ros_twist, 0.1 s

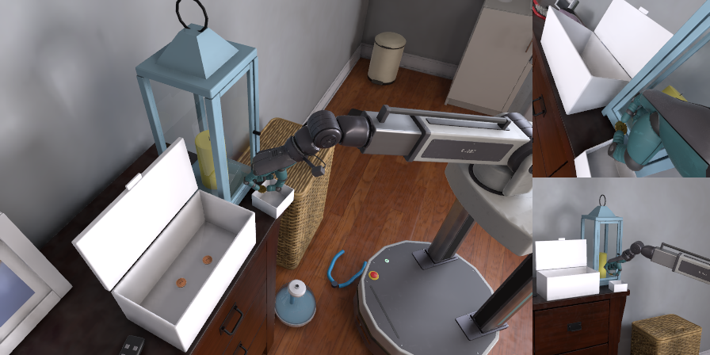R 763 -74 92, 18 -2 -98, 96 -21 18, 2, tips 18 31 104, 19 64 105, 7 32 74, -8 29 67, -17 31 59. Camera 948 560 844, -20 -65 -73, -95 30 0

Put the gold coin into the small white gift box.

twist: {linear: {x: -0.047, y: -0.061, z: -0.057}, angular: {x: 0.09, y: -0.04, z: 0.11}}
gripper: {position: 0.000}
thumb: {thumb_x: 0.000, thumb_y: 0.000, thumb_z: 0.000}
index: {index_x: 0.000, index_y: 0.000, index_z: 0.000}
middle: {middle_x: 0.000, middle_y: 0.000, middle_z: 0.000}
ring: {ring_x: 0.000, ring_y: 0.000, ring_z: 0.000}
little: {little_x: 0.000, little_y: 0.000, little_z: 0.000}
